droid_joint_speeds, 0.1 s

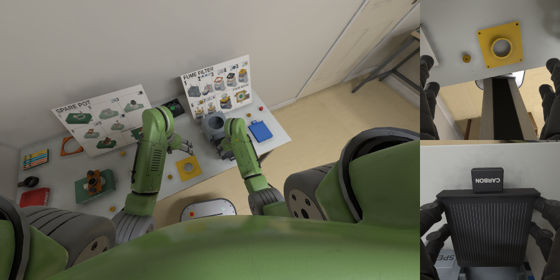R joints -5 -24 43 77 141 116 42, 406 -167 47, 0 0 -100, -26 97 0, 96, tips 18 -57 148, 18 55 147, -18 54 147, -18 -57 147. L joints -18 -47 86 71 124 142 -127, 376 99 207, 0 0 -100, 0 -100 0, 126, tips 18 74 147, 18 -74 147, -18 -74 147, -18 74 147. Torso joints 804. Base. Camera 94 -11 850, 44 -7 -89, -17 -99 0

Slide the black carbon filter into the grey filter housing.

[-0.01, 0.10, -0.03, -0.08, 0.00, -0.01, 0.02, 0.36, 0.000, 0.000, 0.000, 0.000, 0.000, 0.000, 0.000, 0.000, 0.000, 0.000, 0.000, 0.000, 0.00, 0.00, 0.00, 0.00, 0.00, 0.00, 0.00, 0.00, 0.000, 0.000, 0.000, 0.000, 0.000, 0.000, 0.000, 0.000, 0.000, 0.000, 0.000, 0.000, 0.000, 0.000, 0.000, 0.00]
